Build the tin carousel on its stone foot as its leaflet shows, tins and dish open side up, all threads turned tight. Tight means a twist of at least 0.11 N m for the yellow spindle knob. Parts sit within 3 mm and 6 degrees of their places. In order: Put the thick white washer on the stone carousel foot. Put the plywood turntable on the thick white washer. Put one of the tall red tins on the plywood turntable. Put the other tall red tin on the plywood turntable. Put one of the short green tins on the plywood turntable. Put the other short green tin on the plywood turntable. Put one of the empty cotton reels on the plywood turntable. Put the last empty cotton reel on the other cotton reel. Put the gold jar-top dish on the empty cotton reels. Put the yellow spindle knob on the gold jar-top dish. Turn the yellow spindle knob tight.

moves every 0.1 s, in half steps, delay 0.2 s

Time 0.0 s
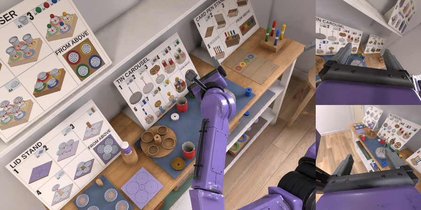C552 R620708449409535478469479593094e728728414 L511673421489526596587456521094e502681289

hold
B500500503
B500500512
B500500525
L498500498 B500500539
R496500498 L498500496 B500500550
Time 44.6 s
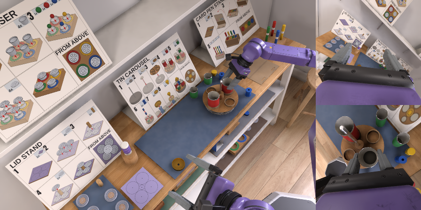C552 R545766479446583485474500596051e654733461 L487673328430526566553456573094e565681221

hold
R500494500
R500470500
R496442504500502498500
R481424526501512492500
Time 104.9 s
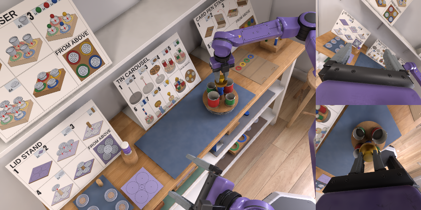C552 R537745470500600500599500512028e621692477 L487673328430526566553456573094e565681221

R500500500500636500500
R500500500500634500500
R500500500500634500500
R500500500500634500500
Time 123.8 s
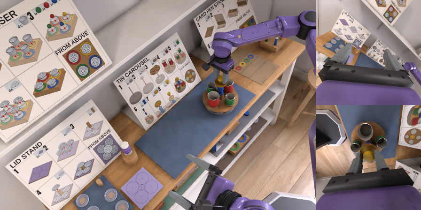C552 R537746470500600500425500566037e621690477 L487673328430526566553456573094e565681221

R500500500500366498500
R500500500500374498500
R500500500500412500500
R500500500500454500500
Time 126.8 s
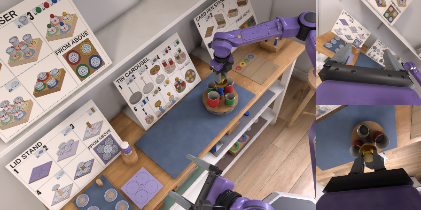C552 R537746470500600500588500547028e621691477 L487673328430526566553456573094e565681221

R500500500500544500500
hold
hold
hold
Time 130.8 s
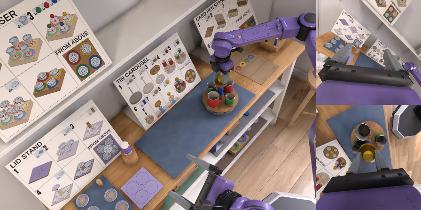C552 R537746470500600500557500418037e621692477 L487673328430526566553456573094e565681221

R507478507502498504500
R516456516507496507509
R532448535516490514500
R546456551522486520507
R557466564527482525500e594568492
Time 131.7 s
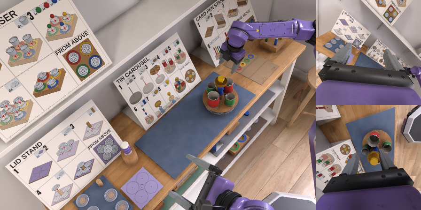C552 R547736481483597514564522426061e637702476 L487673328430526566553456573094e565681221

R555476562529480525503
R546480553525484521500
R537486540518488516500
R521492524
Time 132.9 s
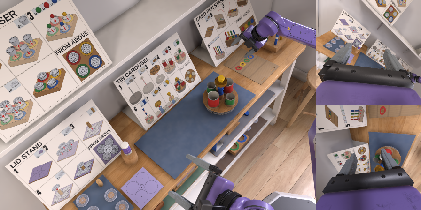C552 R562730498457584533566554448071e659720464 L487673328430526566553456573094e565681221

hold
hold
hold
hold
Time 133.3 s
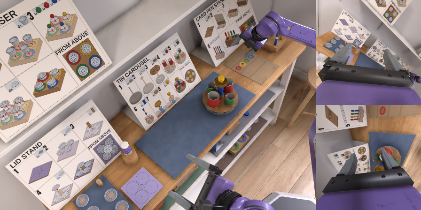C552 R562730498457584533566554448071e659720464 L487673328430526566553456573094e565681221

done
